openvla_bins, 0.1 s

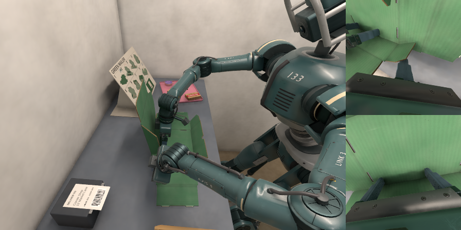R -41 117 865, -10 80 59, 1 59 -81, 110. L -64 194 674, -35 39 85, -17 87 -47, 0. Base. Camera 615, 2 -81 -58

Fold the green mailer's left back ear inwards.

128 128 128 128 128 128 255 130 119 135 129 127 131 0 128 128 128
